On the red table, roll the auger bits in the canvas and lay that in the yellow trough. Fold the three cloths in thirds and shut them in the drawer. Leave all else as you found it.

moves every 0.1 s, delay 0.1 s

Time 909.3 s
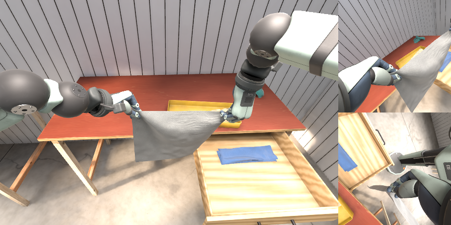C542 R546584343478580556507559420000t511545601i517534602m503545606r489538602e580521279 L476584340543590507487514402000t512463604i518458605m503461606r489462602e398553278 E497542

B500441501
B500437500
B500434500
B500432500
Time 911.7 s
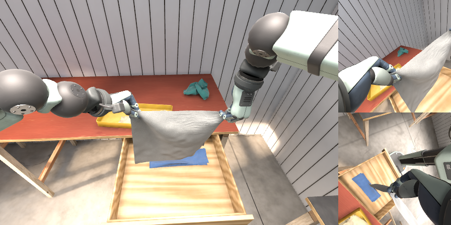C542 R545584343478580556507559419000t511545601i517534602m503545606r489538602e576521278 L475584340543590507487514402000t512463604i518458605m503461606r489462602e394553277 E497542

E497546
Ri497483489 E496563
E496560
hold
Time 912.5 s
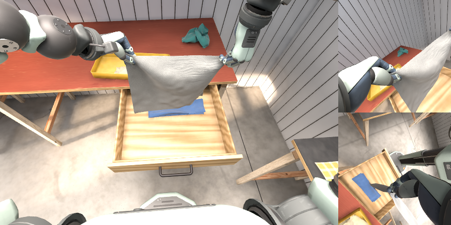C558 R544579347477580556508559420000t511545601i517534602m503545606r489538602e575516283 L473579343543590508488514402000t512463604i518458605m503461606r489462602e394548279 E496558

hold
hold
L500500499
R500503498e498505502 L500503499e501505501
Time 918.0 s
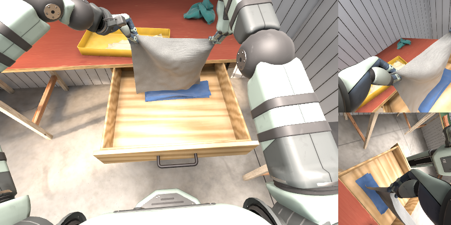C558 R542585378481591538513541410000t511545601i517534602m503545606r489538602e544551311 L472585374543590508488514402000t512463604i518458606m503461606r489462602e406551292 E496558

R501502495500499501500e501494498 L501502497
R501505493e500487495 L501505495
R501507490e498483493 L501508493500501499500
R501509488e499482493 L501509491
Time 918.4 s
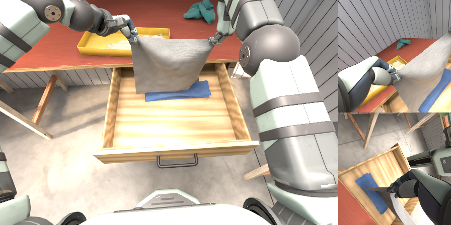C558 R542586377480590538513541410000t511545601i517534602m503545606r489538602e543545309 L472586373543590508488514402000t512463604i518458606m503461606r489462602e405552291 E496558

R501510488 L501510490
R502509487 L501509489
R502508487 L501507488
R502506486 L501506487
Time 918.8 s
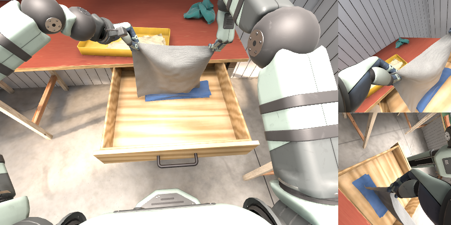C558 R542590373480590538513541410000t511545601i517534602m503545606r489538602e544537305 L472590369544590507488514402000t512463604i518458606m503461606r489462602e402554290 E496558

R502505485 L502505486
R502503485 L501504486
R501503485 L501503486
R502503485 L501502486
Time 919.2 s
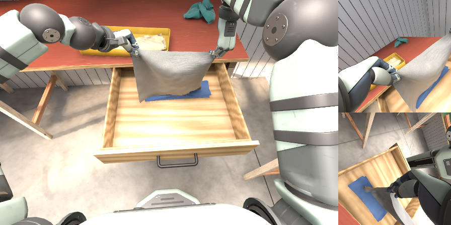C558 R542592368480590538513541410000t511545601i517534602m503545606r489538602e546531302 L472592364544589507488514402000t512463604i518458606m503461606r489462602e399555288 E496558

R502503485 L501502486
R502502485 L501502485
R502502485 L501502485
R501503485 L501502486
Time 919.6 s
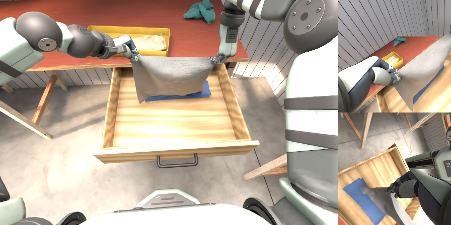C558 R543593362480590538513541410000t511545601i517534602m503545606r489538602e551526299 L473594358544590507488514402000t512463604i518458606m503461606r489462602e397556285 E496558

R501504485 L501503486
R502504486 L501504486
R502505487 L502505486
R502505487 L501506487
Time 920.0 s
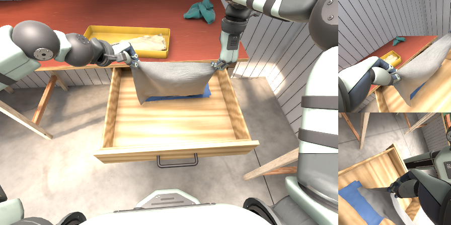C558 R543595357480590538513541410000t511545601i517534602m503545606r489538602e556524296 L473595353544590507488514402000t512463604i518458606m503461606r489462602e394556283 E496558

R501506486 L501506487
R501506486 L501506487e496507498
R501506487 L501506487
R501506487 L501506487
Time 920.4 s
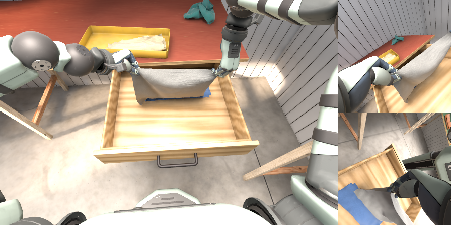C558 R543598351480590538514541410000t511545601i517534602m503545606r489538602e562522294 L473598348544589507488514402000t512463604i518458606m503461606r489462602e392558282 E496558

R501507487e514504501 L501506487
R502507487 L501506487
R502507487 L501506487
R501506487 L501506487
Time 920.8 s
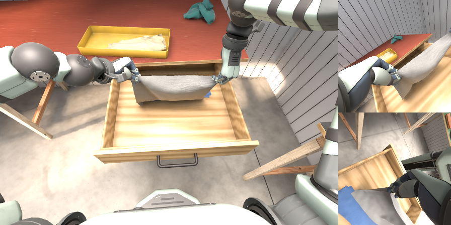C558 R544601347480590538514541410000t511545601i517534602m503545606r489538602e568523294 L473601343544589508488514402000t512463604i518458606m503461606r489462602e391559280 E496558

R501505487 L501506488
R500504489 L501505490
R500504491 L501504491
R501503494 L500503494
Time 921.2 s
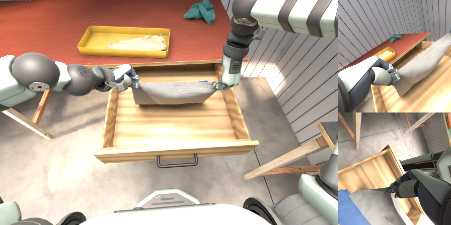C558 R544603342480590538514541410000t511545601i517534602m503545606r489538602e572523293 L474603339544590507488514402000t512463604i518458606m503461606r489462602e389560279 E496558

R501501496 L500501496
hold
hold
hold
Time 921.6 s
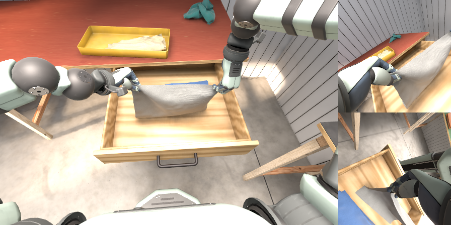C558 R544604341480590538514541410000t511545601i517534602m503545606r489538602e573523292 L474604338544590507488514402000t512463604i518458606m503461606r489462602e389560279 E496558

hold
hold
hold
hold
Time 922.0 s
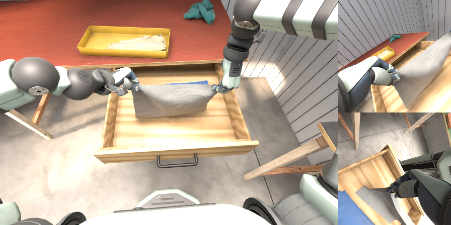C558 R544604341480590538514541410000t511545601i517534602m503545606r489538602e573523292 L474604338544590507488514402000t512463604i518458606m503461606r489462602e389560279 E496558

hold
hold
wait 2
R500497502 L500498503
R499495506 L500497507500500501500
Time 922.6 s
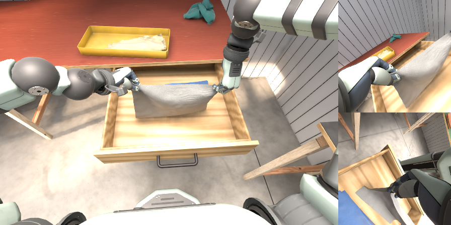C558 R544604342480590538514541410000t511545601i517534602m503545606r489538602e572523293 L474604338544590507488514402000t512463604i518458606m503461606r489462602e389560279 E496558

R499492511500501500500 L500495512
R498491514 L499494514500500502500
R498490515 L499493515
R498489514 L499493515501499502500
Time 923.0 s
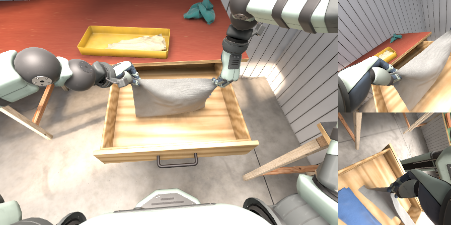C558 R543600347480591538513540409000t511545601i517534602m503545606r489538602e566523294 L473602344542590507487514402000t512463604i518458606m503461606r489462602e392558281 E496558

R499489514 L499493515
R499489514 L499493516501500502500
R499489515 L499493516e508500508
R498489515501500500500 L499493515500500501500e508500508
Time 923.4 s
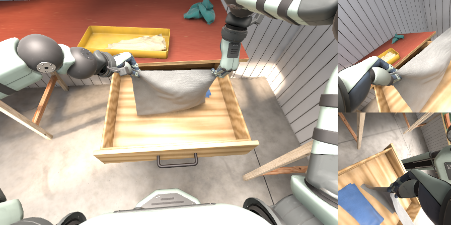C558 R543596354480590538513541409000t511545601i517534602m503545606r489538602e558524296 L472599351540591508488514402000t513463604i518458606m503461606r489462602e394557284 E496558

R498490514502500500500 L499493515500499501500e508500508
R499490514502499501500 L499491515e508497507
R500489514503499501500 L500491514500500501500
R500489514504499501500 L500490515
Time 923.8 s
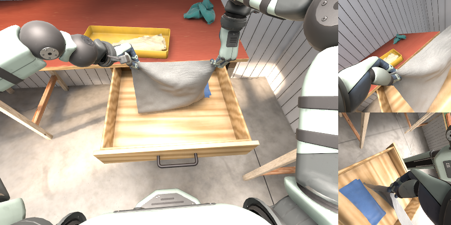C558 R542591360479589540513543411000t511545601i517534602m503545606r489538602e552525298 L472596358539592508488514402000t513463604i518458606m503461606r489462602e397556286 E496558

R500490514504499500500 L500491514
R499490514505498501500 L500490515
R499491515505498501500 L500491515
R500491515505499501500 L499491515
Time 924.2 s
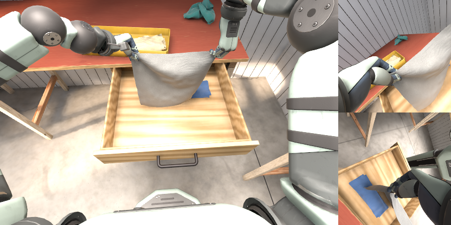C558 R542587367477586545515549414000t511545601i517534602m503545606r489538602e549527299 L472593365539592508488514402000t513463604i518458606m503461606r489462602e401554289 E496558

R500492515505499501500 L500492515
R500493515505499501500 L500493515
R500495516 L500495516
R499497517502499500500 L499497516
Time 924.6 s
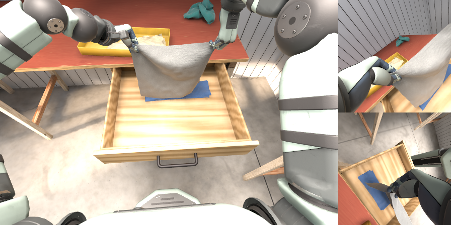C558 R541584375476583550515554417000t511545601i517534602m503545606r489538602e546531302 L471590371539592508488514402000t513463604i518458606m503461606r489462602e405552291 E496558

R499499516 L499499515
R499500514 L499499513
R500499510 L501499510
R501499506 L500499507
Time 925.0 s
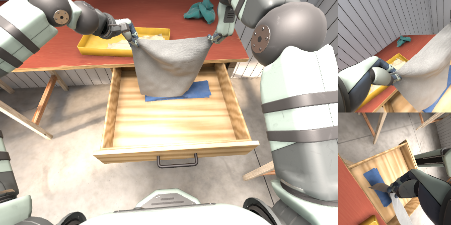C558 R541584381476583550516554418000t511545601i517534602m503545606r489538602e543540306 L471590377539592508488514402000t513463604i518458606m503461606r489462602e409552293 E496558

hold
R500500499
hold
L500499499
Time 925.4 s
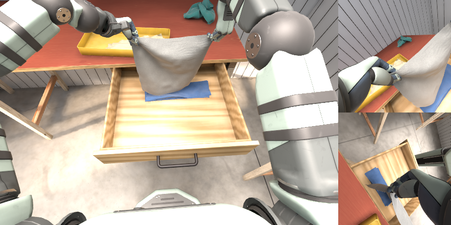C558 R541584382476583550516555418000t511545601i517534602m503545606r489538602e543542307 L471590378539592508488514402000t513463604i518458606m503461606r489462602e409552294 E496558

R501500497
hold
hold
R501502496 L501501497
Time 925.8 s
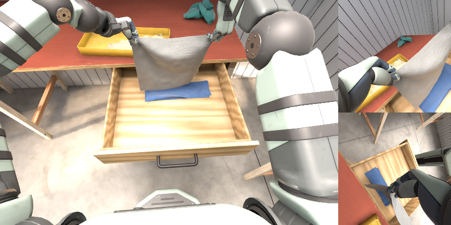C558 R541584382476583550516555418000t511545601i517534602m503545606r489538602e543542307 L471590378539592508488514402000t513463604i518458606m503461606r489462602e409552294 E496558

R501504495 L501504496
R501507493500500501500 L500508494
R501510491 L500510492500500501500
R501511490499500500500 L501510491e495509499
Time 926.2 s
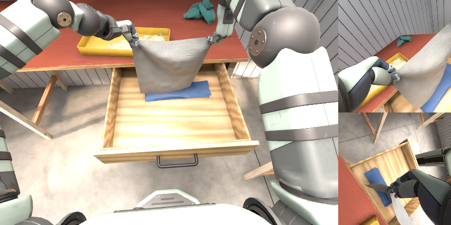C558 R541587380475583550516555418000t511545601i517534602m503545606r489538602e544539306 L471593377539592508488514402000t513463604i518458606m503461606r489462602e408553293 E496558

R500509489 L502509490
R500508487498501499500 L501508489
R501506486497501499500 L501505487
R502505485496501499500 L500504486
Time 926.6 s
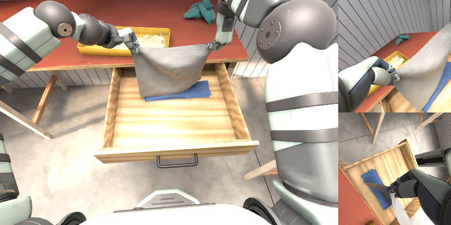C558 R541591376477585548516552416000t511545601i517534602m503545606r489538602e545536304 L471596373538592508488514402000t513463604i518458606m503461606r489462602e405556292 E496558

R502503485496501500500 L501503486
R501503485496501500500 L501503486
R501503486496501499500 L501503486
R501503486496501499500 L501503485
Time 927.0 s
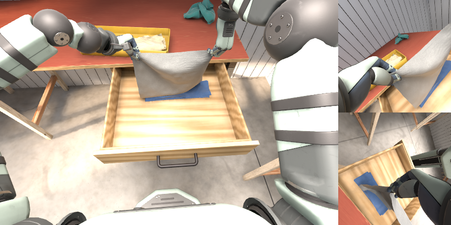C558 R541592371478587543515547413000t511545601i517534602m503545606r489538602e546533303 L471598367538592508488514402000t513463604i518458606m503461606r489462602e402556290 E496558

R501502486497501499500 L501502486
R502503485497502500500 L501502486
R502503485497501500500 L502503486
R502504485497501500500 L501504486
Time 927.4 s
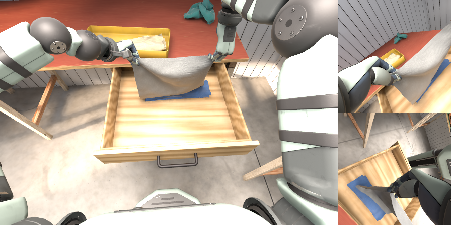C558 R542594365479589540513543411000t511545601i517534602m503545606r489538602e548530301 L472599362538592508488514402000t513463604i518458606m503461606r489462602e399557288 E496558

R501504486498501499500 L501504486
R501505486498501500500 L501505486
R501506486 L501505486e496506498
R502506486 L501506487
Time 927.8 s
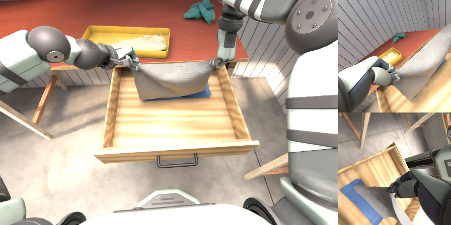C558 R542596360480590537513540409000t511545601i517534602m503545606r489538602e552528300 L472602356538592508488514402000t513463604i518458606m503461606r489462602e397558286 E496558

R502506487 L501506487
R501506487 L502506487
R501506487 L502506487
R501506487 L501506487
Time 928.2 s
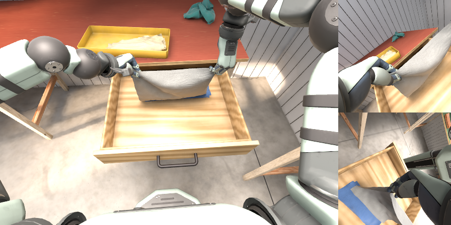C558 R542599355480590537513540409000t511545601i517534602m503545606r489538602e558526298 L472605351538592508488514402000t513463604i518458606m503461606r489462602e395559285 E496558

R501507486 L500506487
R501507486 L501506487
R502506487 L502506487
R502505488 L501506488
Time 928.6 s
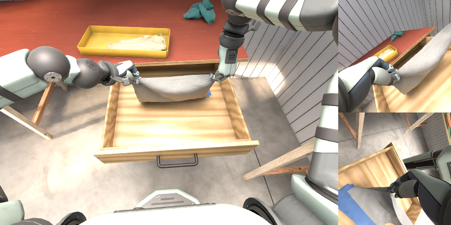C558 R542602350480591537513540409000t511545601i517534602m503545606r489538602e565526297 L473607347538592508488514402000t513463604i518458606m503461606r489462602e393560283 E496558

R501505489 L500506489
R500504490 L501505491
R500503492 L501503493
hold
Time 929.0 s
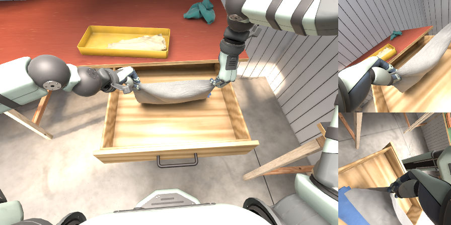C558 R542604346480591537513540409000t511545601i517534602m503545606r489538602e569526296 L473610343538592508488514402000t513463604i518458606m503461606r489462602e392561282 E496558

hold
hold
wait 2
L500499498
R501499497 L500499497
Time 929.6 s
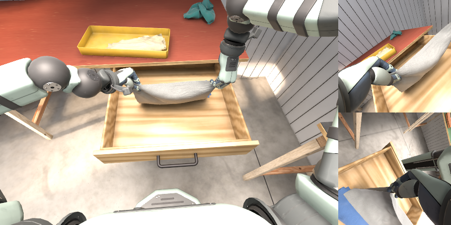C558 R542604346480591537513540409000t511545601i517534602m503545606r489538602e569526296 L473610343538592508488514402000t513463604i518458606m503461606r489462602e392561282 E496558

R501499495 L500499495
R501499493 L501499493
R501499492501500499500 L501498491
R501498491 L501498491
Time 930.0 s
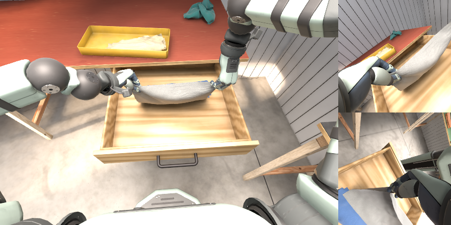C558 R543604344480590538513541410000t511545601i517534602m503545606r489538602e571525295 L473610341538592508488514402000t513463604i518458606m503461606r489462602e391561281 E496558

R501498491 L500498491
R500499492 L500498492
R500499493 L500498493
R501499494 L501499494
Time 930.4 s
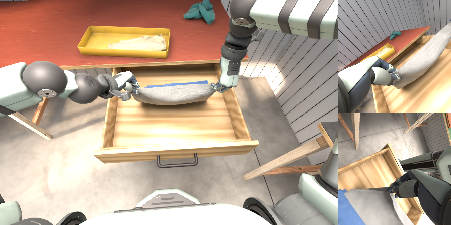C558 R543603341481590538513541410000t511545601i517534602m503545606r489538602e573525294 L473609338538592508488514402000t513463604i518458606m503461606r489462602e390560280 E496558

R501499495 L501499495
hold
hold
hold
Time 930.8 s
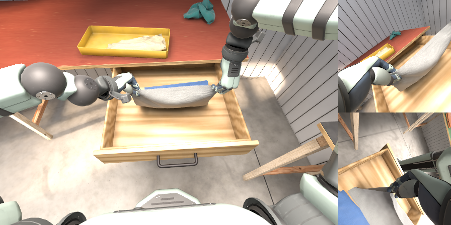C558 R543603340481590538513541410000t511545601i517534602m503545606r489538602e574525293 L473609337538592508488514402000t513463604i518458606m503461606r489462602e390560280 E496558

hold
hold
hold
L500499499501500500500
